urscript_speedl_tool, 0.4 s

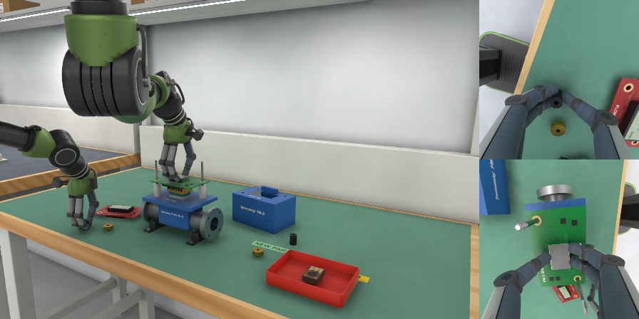R -159 241 944, 0 100 0, -54 0 -84, 25, tips 0 -20 145, 12 21 146, -12 21 146. L -429 385 958, 0 100 0, 21 0 98, 7, tips 0 12 145, 12 -10 146, -12 -13 146. Base. Camera 404, 0 21 98, 100 0 0

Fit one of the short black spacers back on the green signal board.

speedl(in_tool([0.001, -0.001, 0.013, 0.00, 0.00, 0.00]), a=5) # right
rq_move(235) # right
set_thumb([0.000, 0.000, 0.000]) # right
set_index([0.000, 0.000, 0.000]) # right
set_middle([0.000, 0.000, 0.000]) # right
speedl(in_tool([0.000, 0.000, 0.000, 0.00, 0.00, 0.00]), a=5) # left
rq_move(255) # left
set_thumb([0.000, 0.000, 0.000]) # left
set_index([0.000, 0.000, 0.000]) # left
set_middle([0.000, 0.000, 0.000]) # left
set_base([0.000, 0.000, 0.000])
